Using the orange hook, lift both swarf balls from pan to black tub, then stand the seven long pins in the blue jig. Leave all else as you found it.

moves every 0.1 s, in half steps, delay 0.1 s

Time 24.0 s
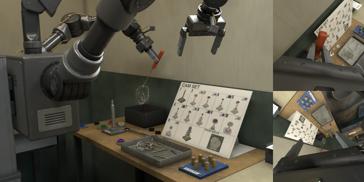C510 R551516514486582555403500474110e501471441 L529531663564577501469526409021e422483658

L489480653517448487500
L489486649517448485500
L490512635519448481500e509522510
L493540613521452481500
L500566560521468489500
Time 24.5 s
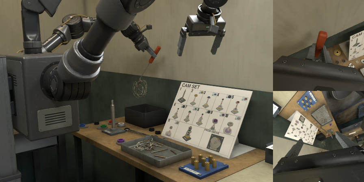C510 R551516514486582555403500474110e501471441 L527528700563567539514540409021e422486660

L507576510522486499500
L512580473525500509500
L514574459525508513500
L515574457525512517500e530534498
L516574461525512517500
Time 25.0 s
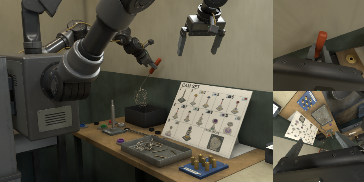C510 R551516514486582555403500474110e501471441 L528545703558557558525556421021e427493661

L516576461525510517500
L514576461525510517500e537540488
L512574459529512518500e537548490
L507578457533516522500e539548486
L499592452548520529500e543560481
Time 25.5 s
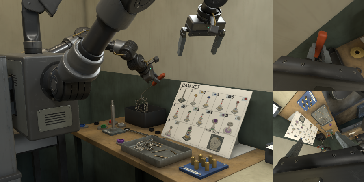C510 R551516514486582555403500474110e501471441 L531563694557551565508575434021e436503659

L495606446558526537500e549584483
L492614440565528540500e549602481
L493612442565528540500e545608479
L487590457554522533500e529588480
L481566477546518527500e516566493
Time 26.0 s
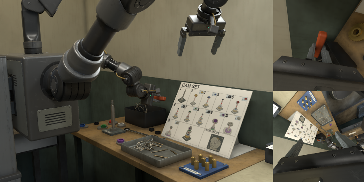C510 R551516514486582555403500474110e501471441 L530589681559534573473594478021e446523654

L472534500537516524500e497532510
L463512516533514522500e479510523
L465492522527512518500e478490527
L473482516523510513500e483484521
L486482507512506507500e489484511
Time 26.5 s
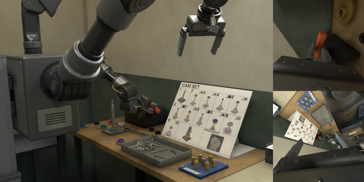C510 R551516514486582555403500474110e501471441 L524597680563522574454588513021e446531656

Le494494504
hold
L500500500500500500500
hold
L500492498500502500500
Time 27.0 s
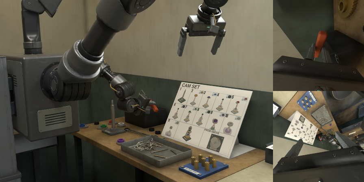C510 R551516514486582555403500474110e501472441 L522595681565520574452585519021e444529658

L503478490496508500500
L511452477488516501500e471436520
L518426461480526501500e446412535
L523404449472536502500e419406551
L524388438468542502500e405412552
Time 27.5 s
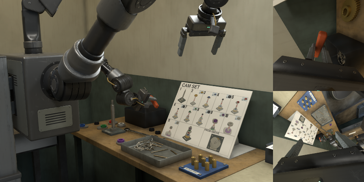C510 R551516514485582555403500474110e501471441 L524587677571525566453586518021e439519661

L526380434468544502500e408420542
L526380430468544502500e421424525
L523382422466544504500e433428512
L519388413466544504500e444440505
L510400399466544506500
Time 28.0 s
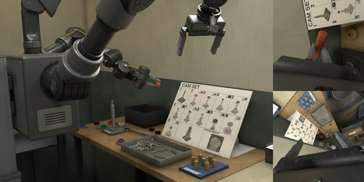C510 R551516514486582555403500474110e501471441 L530559661587540529455589510021e420499669

L501412388466542508500
L492432374464542508500
L484456365464542508500
L473480357465544510500
L463498356467544512500e506514504
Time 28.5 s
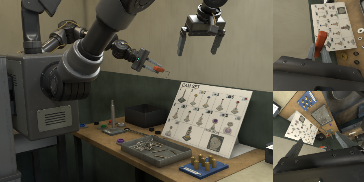C510 R551516514486582555403500474110e501471441 L529540633587548486452588501021e414491669

L454516363467542512500e510526507
L442530367467542514500e513540513
L433546380467542514500e513556521
L424560394467542514500e512568525
L420574411467542516500
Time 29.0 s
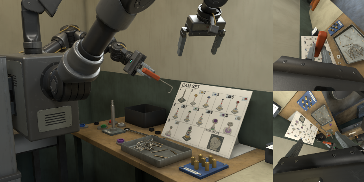C510 R551516514486582555403500474110e501471441 L517545600569547445442581497021e416498671

L423588422469542518500
L438596442471540516500
L464598466477532511500
L483584485485522509500
L494560494
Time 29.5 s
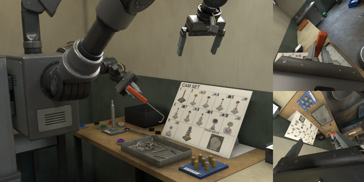C510 R551516514486582555403500474110e501471441 L501565584541537417432573499021e421520676

L498534498
hold
hold
hold
hold
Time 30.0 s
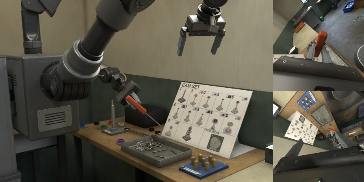C510 R551516514486582555403500474110e501471441 L500574583536535414430571500021e423527676

L500510502
L500522502
L500540502
L500550504500498500500e504524500
L500556506
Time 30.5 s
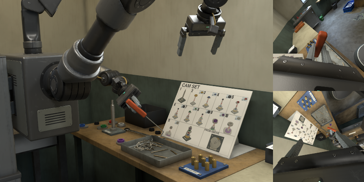C510 R551516514486582555403500474110e501471441 L500579584536536414430571500021e423529676

L498552504502498500500
L498542502
L498528502
L492514500
L482504497
